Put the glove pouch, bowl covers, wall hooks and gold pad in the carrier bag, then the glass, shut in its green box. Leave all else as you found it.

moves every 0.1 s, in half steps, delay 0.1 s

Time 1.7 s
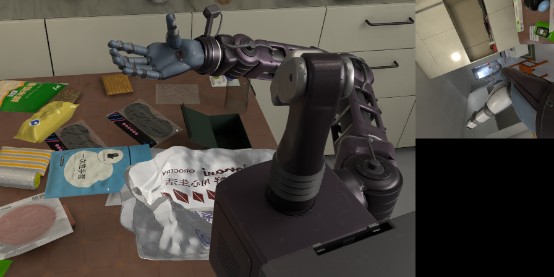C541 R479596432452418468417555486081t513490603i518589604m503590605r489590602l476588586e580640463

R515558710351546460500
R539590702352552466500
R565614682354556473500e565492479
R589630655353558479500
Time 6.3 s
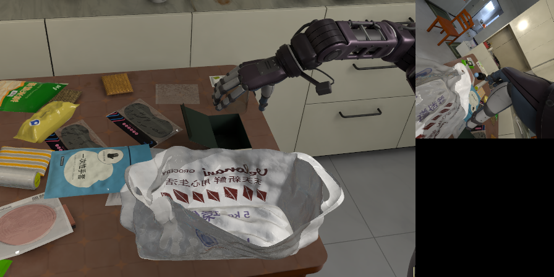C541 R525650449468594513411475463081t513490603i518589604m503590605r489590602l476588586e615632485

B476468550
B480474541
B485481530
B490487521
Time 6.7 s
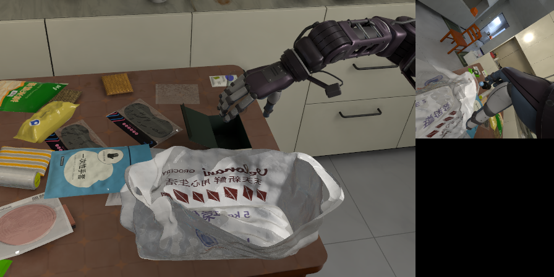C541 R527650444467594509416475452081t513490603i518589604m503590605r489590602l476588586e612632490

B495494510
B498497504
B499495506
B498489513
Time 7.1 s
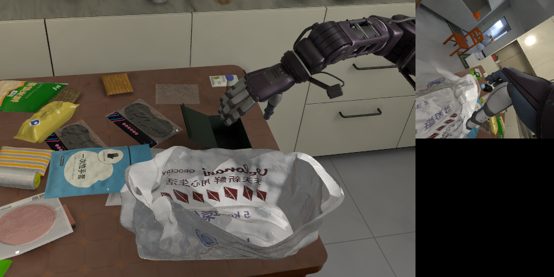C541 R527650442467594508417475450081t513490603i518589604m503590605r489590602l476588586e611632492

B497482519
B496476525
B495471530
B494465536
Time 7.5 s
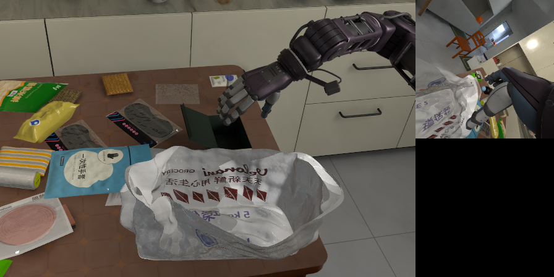C541 R526651443466594506421475444081t513490603i518589604m503590605r489590602l476588586e606632498

B493461541
B493456547
B492452551
B492449554
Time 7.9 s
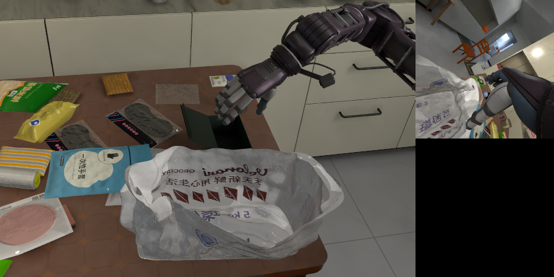C541 R524650445466594501429475434081t513490603i518589604m503590605r489590602l476588586e596632510

B491445558
B491442561
B491440564
B491437566
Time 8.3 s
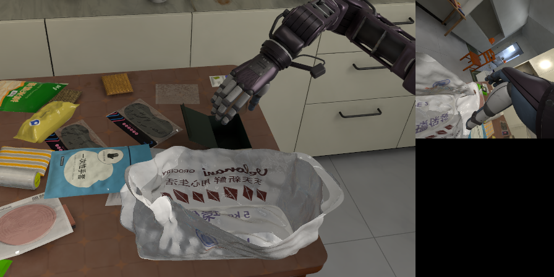C541 R522650446466594495442475423081t513490603i518589604m503590605r489590602l476588586e581632523

B491436568
B491435568
B491435568
B491436567
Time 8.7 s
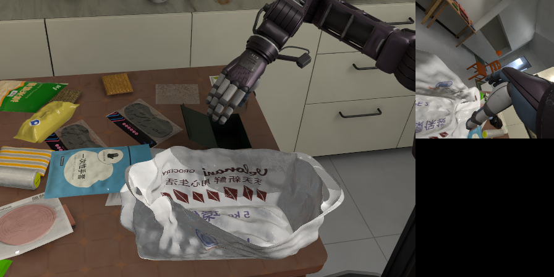C541 R518650448468594488459475413081t513490603i518589604m503590605r489590602l476588586e561632535

B491437567
B491438566
B491440564
B491442561
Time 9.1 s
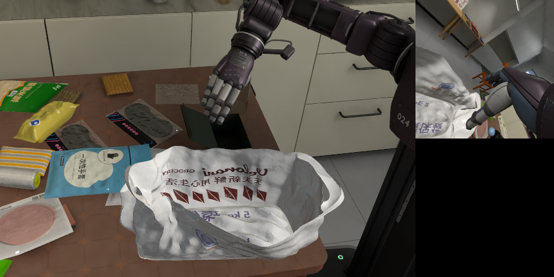C541 R515650448471594482477475406081t513490603i518589604m503590605r489590602l476588586e540632542

B492444558
B492448555
B492451552
B493455548
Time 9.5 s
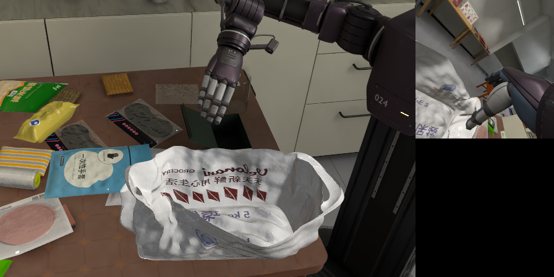C541 R512651448474594477493475404081t513490603i518589604m503590605r489590602l476588586e521632544

B494461541
B494465537
B494470531
B495476526
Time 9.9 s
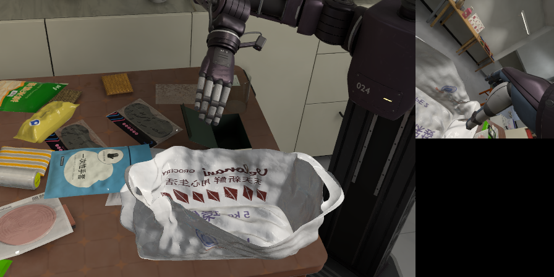C541 R510651447477594475503475403081t513490603i518589604m503590605r489590602l476588586e508632544

B497482520
B498487514
B499493507
hold
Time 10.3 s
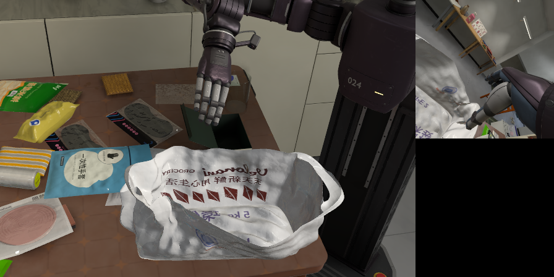C541 R509651447478594474508475404081t513490603i518589604m503590605r489590602l476588586e503632544

hold
hold
hold
hold
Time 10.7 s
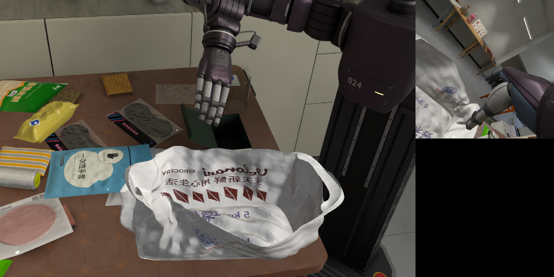C541 R509650447478594474508475404081t513490603i518589604m503590605r489590602l476588586e503632544

Rt500499500i500501500
Rt500495498i500506497m500503498r500501499
Rt500488493i500514492m500510494r500507496l500503498
Rt499484489i500517489m500515491r500511494l499508494
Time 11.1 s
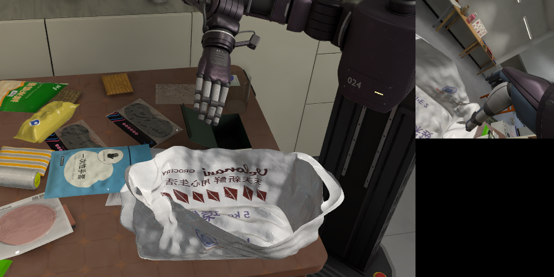C541 R509651447478594474508475404081t513484601i518593603m503593603r489592601l476589585e503632544

Rt499485488i500516488m500514490r500517489l498514487
Rt499491492i500512490m500512491r500512492l498514486
Ri500508492r500508494
Rt501498498i500502497r500504496
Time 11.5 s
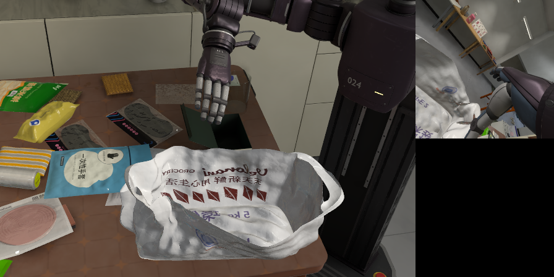C541 R509651447478594474508475404081t512470589i518610590m503610592r489608591l475602574e503632544

Rr500503497
R498502501t501504504i500493505m500495504r500494504l501497503
R488508507502500500500i500495504r500495504
R470518519503498503500t500504504i500495504m500495504r500495504
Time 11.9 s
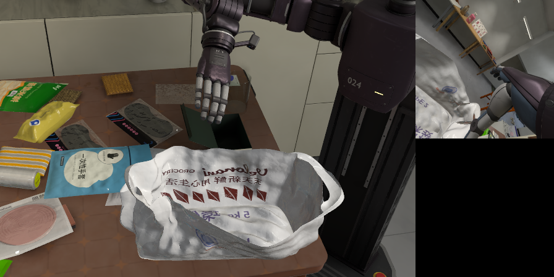C541 R508651448478594474508475403081t513472592i518606593m503607594r489606592l476599577e503632544

R446528534507498504500t500503502i500497503m500496503r500498502
R425540545509496504500t500502502
R410550553511496505500t500502502
R398554559511496507500t500504502i500495502m500497501
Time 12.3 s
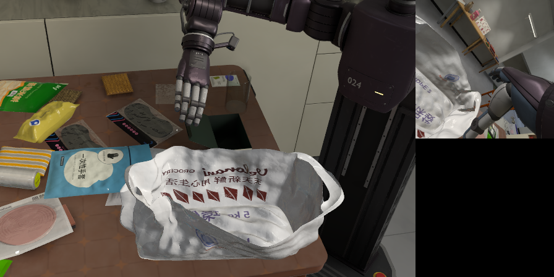C541 R494659456476595479511481402081t513475595i517603596m503603597r489604594l476598578e505636552

R395550562511496507500t500500499i500499500m501500500
R393542564513496507500t500500499i500501499m500501500
R391532565513496507500t500499500
R394528562513496507500
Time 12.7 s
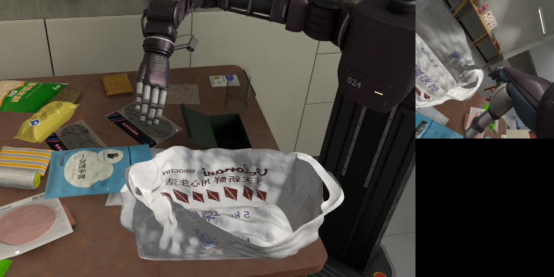C541 R473668469473595485514489402081t513476595i517602596m503603597r489604594l476598578e506639557

R401530557513496507500
R415542551513496507500
R432564540509496506500e495508488
R449584530507498504500e495512488
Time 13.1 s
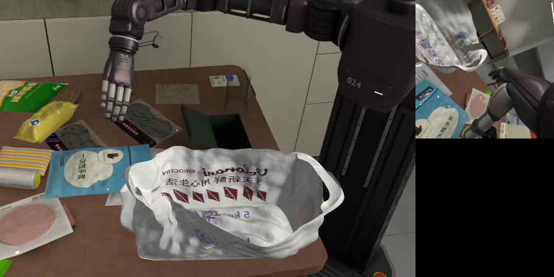C541 R455676479470595491518496402081t513476595i517603595m503603597r489604594l476598578e505640555

R465602522
R473608516503500503500
R480602514
R485582509501500502500
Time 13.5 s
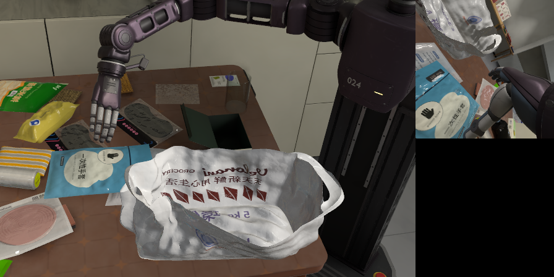C541 R448697483469595493518499402081t513476595i517603595m503603597r489604594l476598578e505645552

R490558508501500502500
R495532503
hold
R502502500
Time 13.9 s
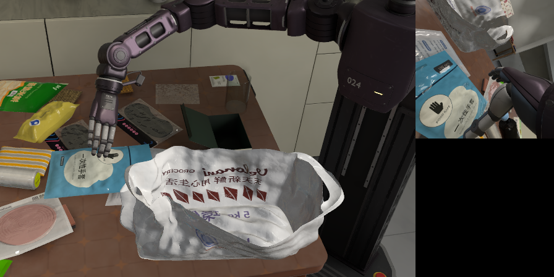C541 R447705484468595494518500402081t513476595i517603595m503603597r489604594l476598578e504649550

hold
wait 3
R502506499
R500518498
R499538498
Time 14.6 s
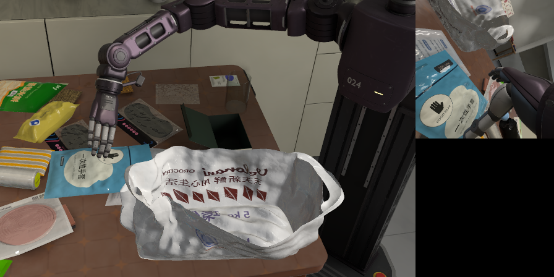C541 R447706484468594494518500402081t513476595i517603595m503603597r489604594l476598578e504649549

R496554499
R497564497
R494570499
R497568497
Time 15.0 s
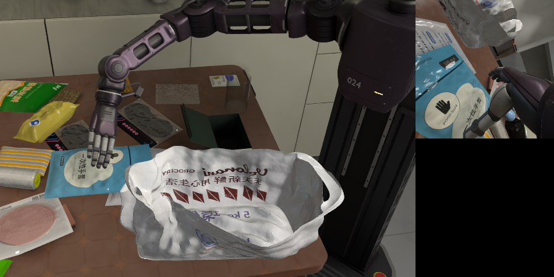C541 R445717484468595494518500402081t513476595i517603595m503603597r489604594l476598578e504656545

R496562499
R499546498
R500532500e502516478
R502514500
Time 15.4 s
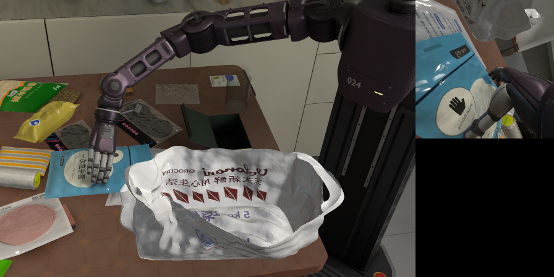C541 R444728484468595494518500402081t513476595i517603595m503603597r489604594l476598578e505662539

hold
R502500500
hold
hold
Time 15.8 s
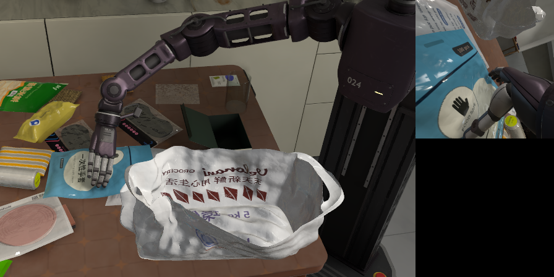C541 R444730484468594494518500402081t513476595i517603595m503603597r489604594l476598578e505662539

hold
hold
hold
R502500499
R502504499
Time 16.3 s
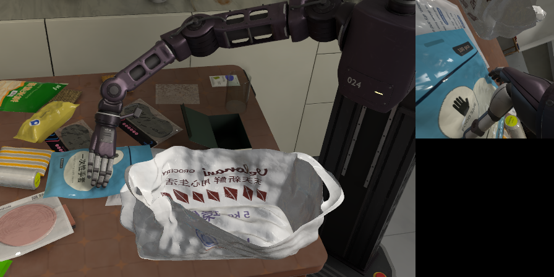C541 R444730484468595494518500402081t513476595i517603595m503603597r489604594l476598578e505662538

R502508499
R502510499
R502512499
R502512500
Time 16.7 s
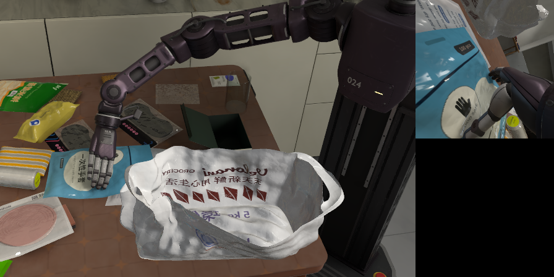C541 R444732484468595494518500402081t513475595i517603595m503603597r489604594l476598578e505663537

R502512500t500501500
R504512501
R502498500
Ri501499501
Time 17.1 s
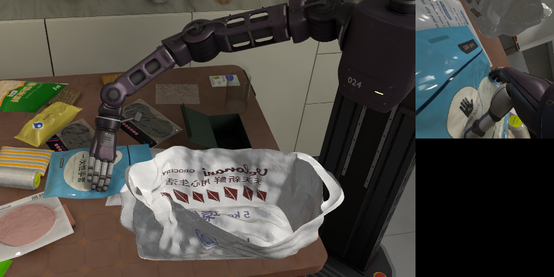C541 R444733484468594494518500402081t511477595i517603595m503604597r489604594l476598578e505664536

Rt502499500
hold
hold
hold
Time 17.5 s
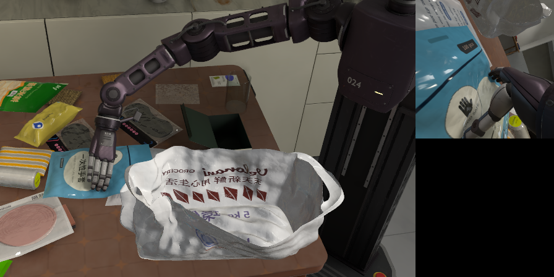C541 R444733484468594494518500402081t513476595i518603596m503604597r489604594l476598578e505664536

R502500499
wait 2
R504498499t500505503i500495504m500494504r500494504l500495504
R504496499
Ri500493504m500494504r500494504l500495504
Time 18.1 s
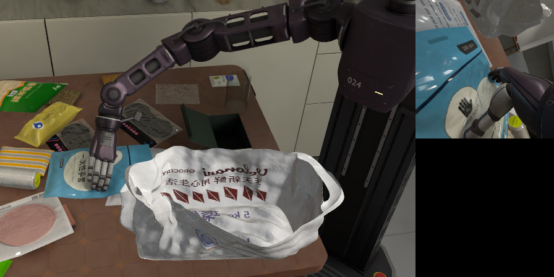C541 R444732484468595494518500402081t512478597i518600598m503600600r489600597l477593582e505664537

R502496499i500491505m500494503r500494503l500492505
R504496499t501503502m500494503r500494503
R504496501t500504502i500492504m500494503r500495503
R502498500502500500500t500505503i500491504m500495503r500496502l500495502
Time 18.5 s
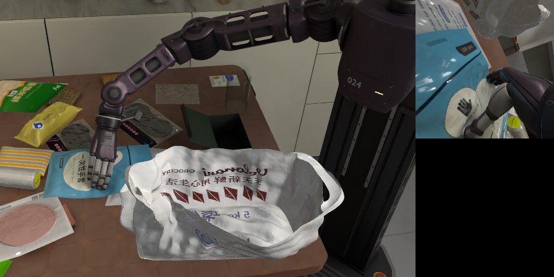C541 R445732483468595494518499402081t513481599i517594602m503593604r490593601l477583588e505663538

R502498500t500506503m500495502r500495501l499495502
Rt500506503i501493503m500495501r500495501l499495502
Rt500507503i501493502m500495500r500494501l499495501
Rt500507503m500496500r500494500l500495500
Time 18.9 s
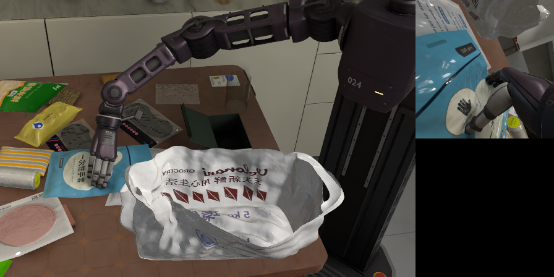C541 R445731483468595494518500402081t512485601i517590604m503587605r490586602l477573592e505663538

Rt501507503m500495500l500498500
Rt501507502i501498501m500495500r500496500l499501499
Rm500495500r500495500l499502498
Rm500495500r500495500
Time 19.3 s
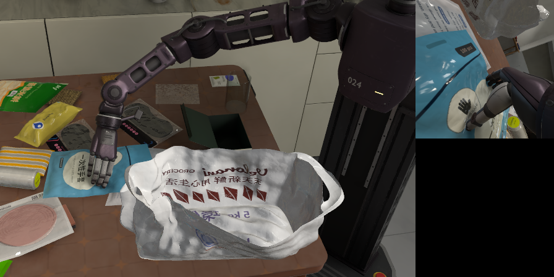C541 R445731484468595494518500402081t512489603i517590604m503582605r490580602l477569593e505663538

Rt500510501i500495501m500495500r500495500
Rm500495500r500495500l500497499
Rt501510501m500495500r500495500l500495500
Rt501508501i501498501m500495500r500495500l500494500
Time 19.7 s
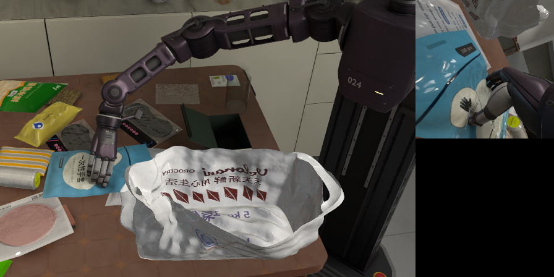C541 R445731484468595494518500402074t512496604i517588604m503577605r490573602l477567591e505663538

Rt501508501i501499501m500495500r500495500l500494500
Rm500495500r500495500l500494500
Ri500501499m500495500r500495500l500495500
Rt501507500m500495500r500495500l500495500
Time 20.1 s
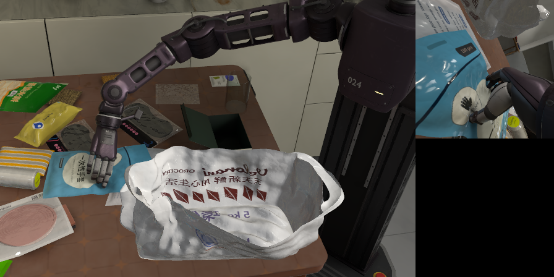C541 R445731484468595494518500402071t512499604i517590604m503574605r490567602l477559591e505663538

Rm500495500r500495500l500495500
Rt501507500m500498500r500495500l500495500
Rt501507501i501497501r500511500l499509502
Rt502517500i501492502m500495499l500522500
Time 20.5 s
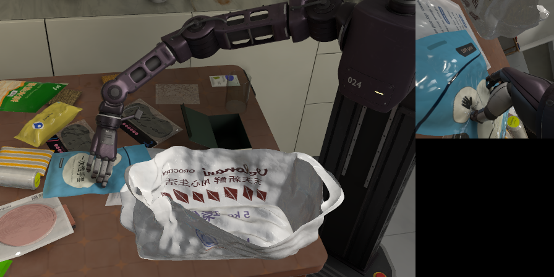C541 R445731484468595494518500402067t512502604i517589604m503573606r490565602l476557593e505663538

Rt502527498i501487503m500492499
Rt502528496i500486503m500491499r500502500l501509498
Rt502523495i500486501m500490499r500496500l501498500
Rt502517495i501487499m500489498r500493500l500494500
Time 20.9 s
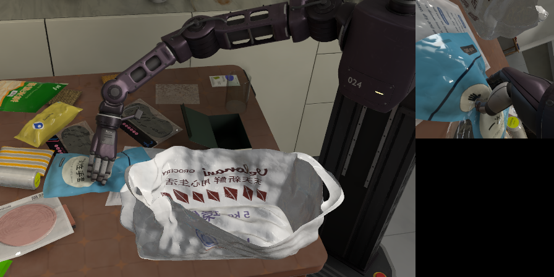C541 R445731483468595494518499402032t512526602i516576608m503566605r490573602l477573592e505663538

Ri501489498m500490498r500493500l500494499
Ri501489498m500492499r500494500l500496499
Rt501507498i501489498m500492499r500494500l500495499
R501502502t501509497i501488498m500490499r500493500l500493500
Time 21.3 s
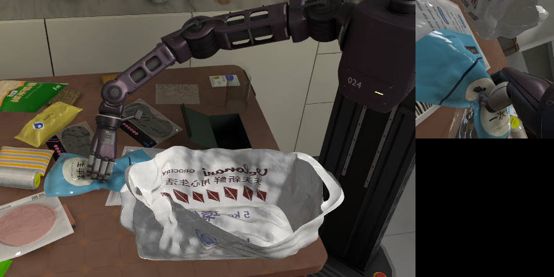C541 R445731483468595494518499402013t514536599i516567606m503557604r490565602l477566592e505663538

R501500502t501510497i501489498m500490499r500493500l500493500
R500500502t501509497i501490498m500491498r500493500l500494500
Rt501509497i500491498m500491498r500494500l500495500
Rt501509496i500492498m501491497r500495500l500495500
